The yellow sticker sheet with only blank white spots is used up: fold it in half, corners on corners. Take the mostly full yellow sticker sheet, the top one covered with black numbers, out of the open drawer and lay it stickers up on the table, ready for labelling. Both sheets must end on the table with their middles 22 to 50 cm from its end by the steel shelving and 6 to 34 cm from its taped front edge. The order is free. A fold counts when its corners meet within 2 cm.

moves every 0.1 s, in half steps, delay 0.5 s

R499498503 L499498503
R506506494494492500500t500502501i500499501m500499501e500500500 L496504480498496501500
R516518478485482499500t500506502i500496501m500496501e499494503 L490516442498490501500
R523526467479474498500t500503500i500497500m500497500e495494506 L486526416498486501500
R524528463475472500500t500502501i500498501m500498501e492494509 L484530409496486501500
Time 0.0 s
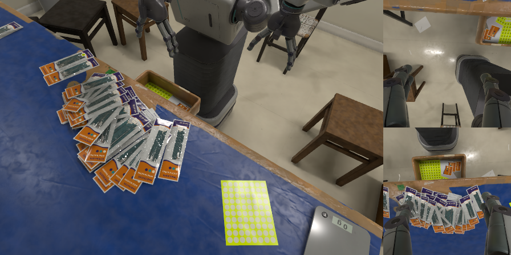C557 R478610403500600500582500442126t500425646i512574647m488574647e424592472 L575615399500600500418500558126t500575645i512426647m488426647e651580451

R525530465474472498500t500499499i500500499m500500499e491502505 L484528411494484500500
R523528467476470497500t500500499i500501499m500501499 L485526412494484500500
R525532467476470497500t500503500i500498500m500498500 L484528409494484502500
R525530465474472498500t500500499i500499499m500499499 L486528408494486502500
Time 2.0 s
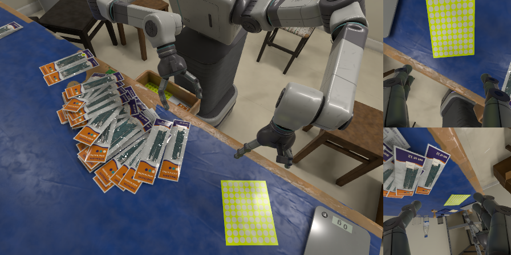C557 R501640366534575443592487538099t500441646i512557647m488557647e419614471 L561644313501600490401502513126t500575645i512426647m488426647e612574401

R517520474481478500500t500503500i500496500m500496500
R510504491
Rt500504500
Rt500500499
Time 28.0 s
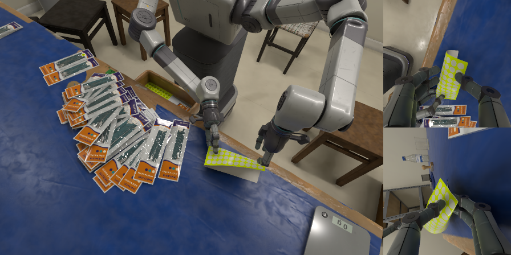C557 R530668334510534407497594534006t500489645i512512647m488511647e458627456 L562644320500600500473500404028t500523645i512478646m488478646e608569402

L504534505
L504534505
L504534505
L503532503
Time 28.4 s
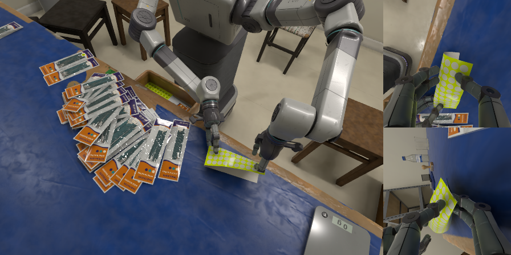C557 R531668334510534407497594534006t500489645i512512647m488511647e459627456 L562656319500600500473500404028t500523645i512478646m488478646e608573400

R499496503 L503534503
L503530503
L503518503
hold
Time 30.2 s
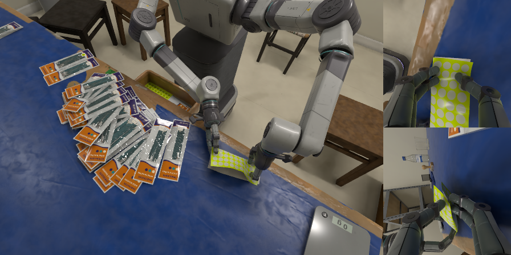C557 R530668334510534407497594534006t500489645i512512647m488512647e459627456 L564674320500600500473500404028t500523645i512478646m488478646e609579396

L497446505
L494444506
L483446507
L471450509
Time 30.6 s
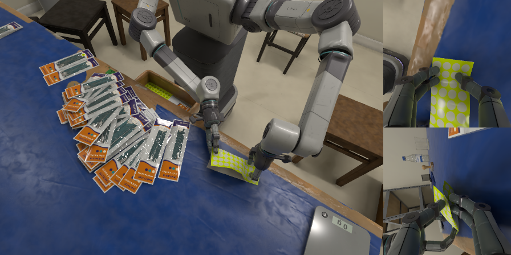C557 R530668334510534407497594534006t500489645i512512647m488512647e459628456 L564674320500600500473500404029t500524645i512478646m488478646e609579396

L464452511
L464456511
L478470509
hold
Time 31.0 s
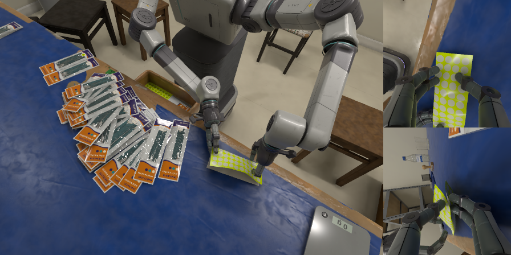C557 R530667334510534407497594534006t500489645i512512647m488512647e459627456 L563665320500600500473500404029t500524645i512478646m488478646e609576398

hold
hold
L499496503
hold
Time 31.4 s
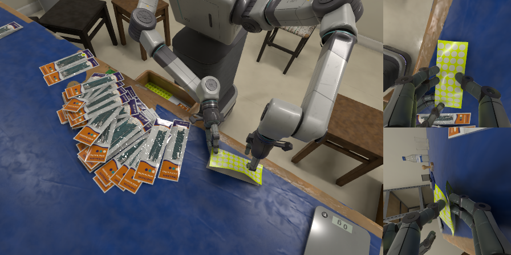C557 R530668334510534407497594534006t500489645i512512647m488512647e459627456 L556657322500600500473500404029t500524645i512478646m488478646e606572399

hold
hold
hold
L499518503500502500500
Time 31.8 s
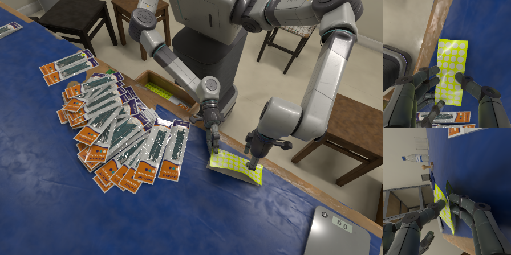C557 R530668334510534407497594534006t500489645i512512647m488512647e459627456 L556656322500600500473500404029t500524645i512478646m488478646e606571399

L495540504500504500500
R499496503t500497501i500502500m500502500 L495552504500504500500
L494546502498504501500
R499492504t500494501i500505500m500505500 L497536503
Rt500497500i500502500m500502500 L497526503500502500500
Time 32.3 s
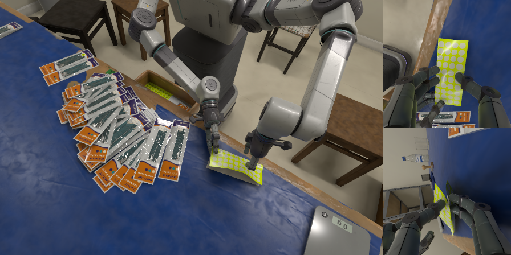C557 R530668334510534407497594534006t500489645i512512647m488512647e459627456 L556656321500600500473500404029t500524645i512478646m488478646e606571399

R498494507t500495500i500505500m500505500 L499514503
R499496509 L499508503
R498496520 L501506504
R497496530 L501506504
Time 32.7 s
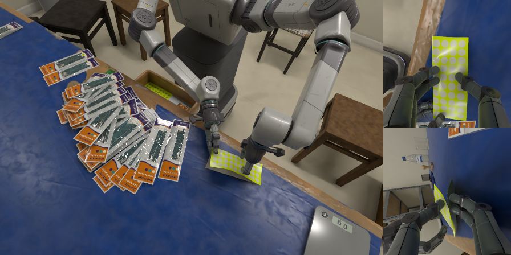C557 R530668334510534407497594534010t500486646i512513647m488513647e459627456 L555667321500600500471500404029t500524645i512478646m488478646e605574397

R496496539 L501510504
R496496545 L499514503
R495492550 L499516503
R493486552 L501514502
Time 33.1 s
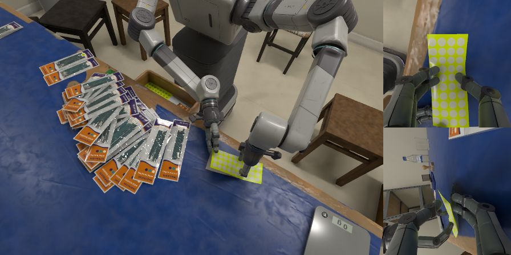C557 R530667335509534407497594534019t500481646i512518647m488518647e458627456 L555671321500600500470500405029t500524645i512478646m488478646e604576396

R493476559 L501508504
R495466563 L501508504
R493458565e461472510 Lt500496499i500503499m500503499
R494454567e463468510 L501504502t500493498i500505499m500505499
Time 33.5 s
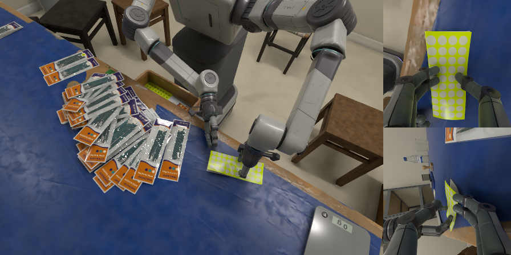C557 R529667343510534407497594534021t500481646i512519647m488519647e452626457 L555674321500600500470500405029t500524645i512478646m488478646e604577395

R495452569e464468511 L501492504t500492498i500506499m500506499
R493454563 L501478504
R494466542 L499456504
R500484519 L499442504t500506502i500496501m500495501
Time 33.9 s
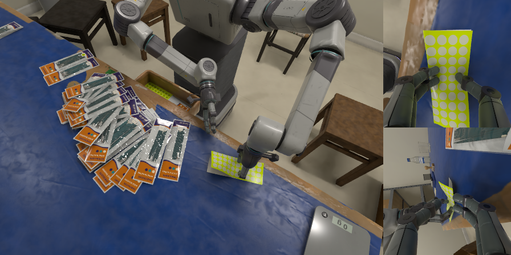C557 R528661357510534406497594534021t500481646i512519647m488519647e442621459 L555675321500600500470500405028t500524645i512478646m488478646e603578394

L494438506
L487442506i500495501
L480442509
L478446509
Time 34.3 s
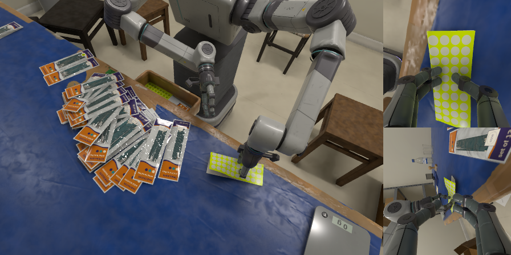C557 R527653368510534407497594534021t500481646i512519647m488519647e436616461 L555673321500600500470500405016t500516643i512483645m488483645e603578395

L486464509
R499496504 L495486506
hold
hold
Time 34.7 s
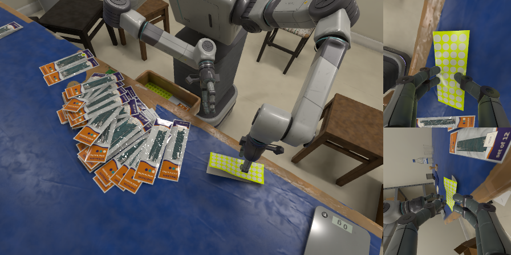C557 R527653369510534407497594534021t500481646i512519647m488519647e435616461 L553662322500600500470500405026t500522645i512479646m488479646e604574397

hold
L499494504
R499496503
R498496501 L499494503
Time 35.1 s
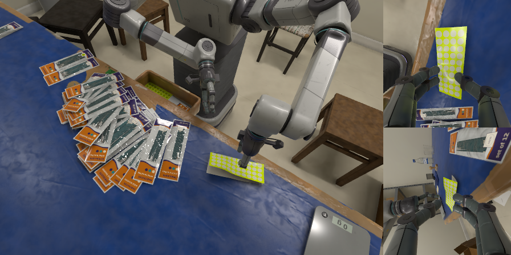C557 R527653369510534407497594534021t500481646i512519647m488519647e435616461 L551656323500600500470500405027t500523645i512478646m488478646e603571399

hold
hold
L499496504
hold
L491508505500498500500
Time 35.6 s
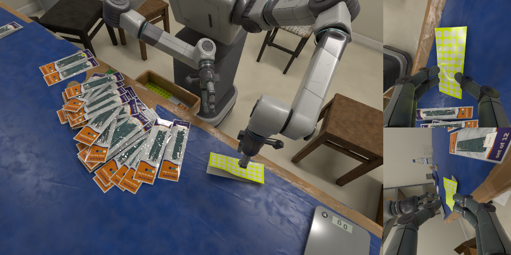C557 R527653369510534407497594534021t500481646i512519647m488519647e435616461 L551656323500600500470500405027t500523645i512478646m488478646e603571399

L477532507500494500500
R499498503 L467550508500492500500
L469556508498492501500
L479554507
L492552507
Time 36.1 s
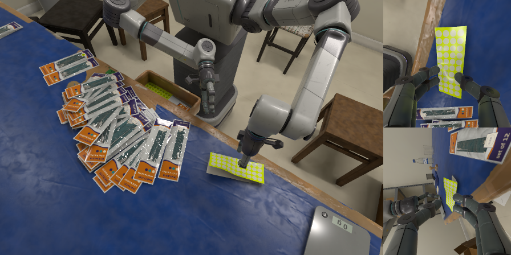C557 R527653369510534407497594534021t500481646i512519647m488519647e435615461 L550656323500600500470500405027t500523645i512478646m488478646e603571399

L499544504500500500500
L501532504
L501518502
L499506503
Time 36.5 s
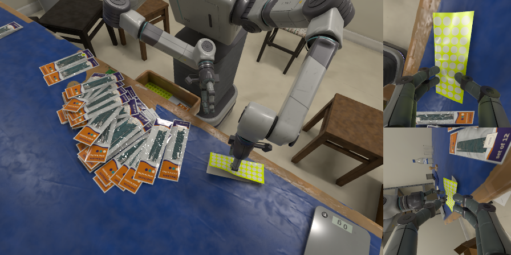C557 R526653369510534407497594534021t500481646i512519647m488519647e435616462 L545665324500600500475500403027t500523645i512478646m488478646e598573396

L501496504
L501478504i500500501m500500501
L499458503t500501501
L497444503t500501500
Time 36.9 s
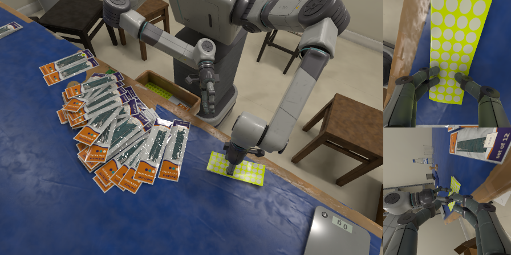C557 R527653369510534407497594534021t500481646i512519647m488519647e435616461 L544675324500600500475500403027t500523645i512478646m488478646e596576393

L492446507e501496502
L483450507e501506496
L475454508e494506495
L471456509e486502494
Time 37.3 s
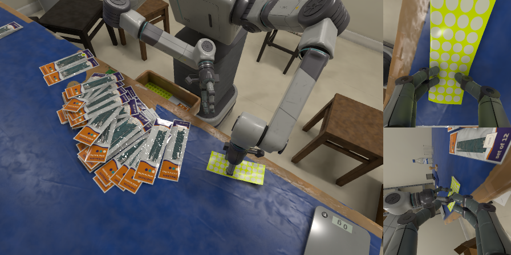C557 R526653369510534407497594534021t500481646i512519647m488519647e435616461 L544673324500600500475500403028t500523645i512478647m488478647e597575394

L474464510e486502494
L485476507e489504493
Lt500499500
hold
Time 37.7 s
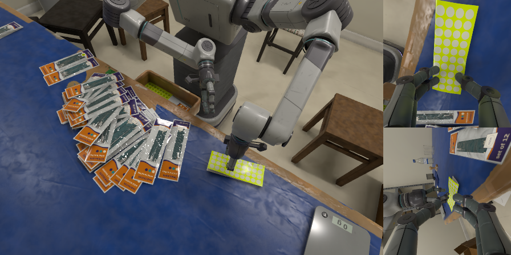C557 R526652369510534407497594534021t500481646i512519647m488519647e435615462 L542664324500600500475500403029t500524645i512478647m488478647e598574395

hold
hold
hold
hold
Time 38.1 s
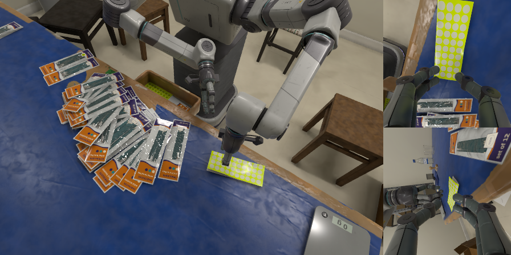C557 R526653369510534407497594534021t500481646i512519647m488519647e435615462 L537658326500600500475500403029t500524645i512478647m488478647e598573395

hold
R479494526508508491500 L488520510500504500500
R458490547515518483500 L476544518500510500500
R445486557521522479500 L474558519500510500500
R447486557522522478500 L483554514498506501500
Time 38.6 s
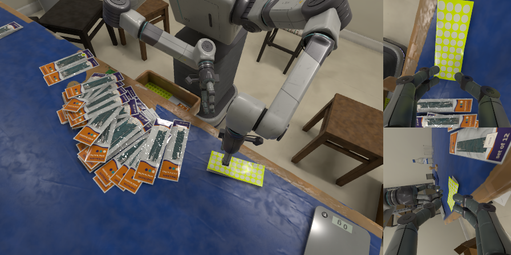C557 R526653369510534407497594534021t500481646i512519647m488519647e435615462 L537658325500600500475500403028t500523645i512478647m488478647e598573395

R447488559522522478500 L494548508
R451488557522524478500 L499540504500502500500
R449488556522524478500 L501530502
R448488554522522478500 L499518503
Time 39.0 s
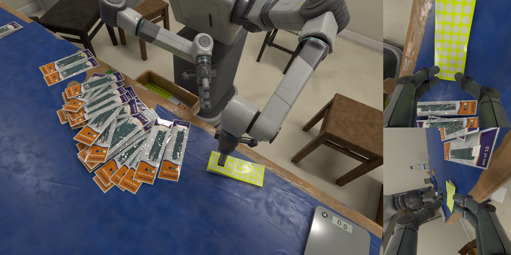C557 R519652376505542409510590542021t500481646i512519647m488519647e429616465 L534665328500600500470500404028t500523645i512478647m488478647e596575393

R446488555522522478500
R445488557522524478500 L501508504
R448490554523524480500 L506506500500504500500m500499500
R448488554523522480500e461502535 L516504497500510500500
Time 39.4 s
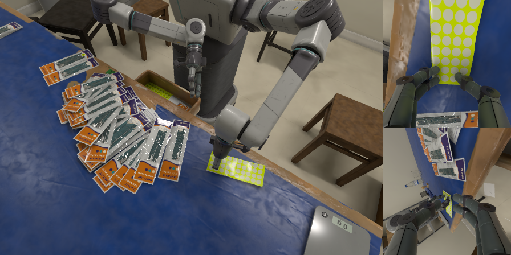C557 R510650386499554416529581552021t500481646i512519647m488519647e422616469 L533674328500600500469500405028t500523645i512478647m488478647e594578392

R446488555522522478500 L531504492500520500500
R444486555522524478500 L546504487498528501500
R444488555523524480500 L553504483497534499500
R440488557521524481500 L559504481499536498500
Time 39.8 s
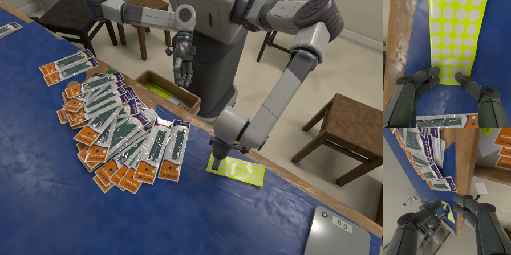C557 R497648399495568427551564557021t500481646i512519647m488519647e412619477 L533675328500600500468500405027t500523645i512478647m488479646e594579391

R434492557520524483500 L559504481500538500500
R424494560520526485500 L560504483500538500500
R419496561521526487500 L560504483499538498500i500499501
R412498561520526490500 L560504483499538498500i500498501m500498501
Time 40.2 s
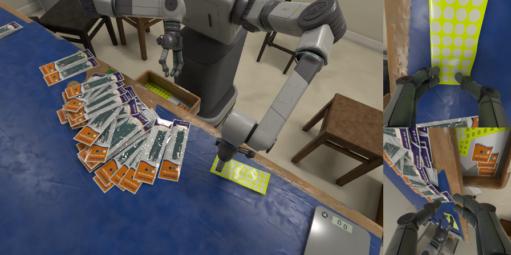C557 R486647411496580440569546556021t500481646i512519647m488519647e403620486 L540675325500600500451499413027t500523645i512479646m488479646e599581391

R409498562520528491500e461496584 L559504481499538498500
R407500563520528491500e465494589 L559504481500538500500
R404498562520528491500e472494591 L559504481500538500500
R406500561520528491500e478498589 L560504483500538500500
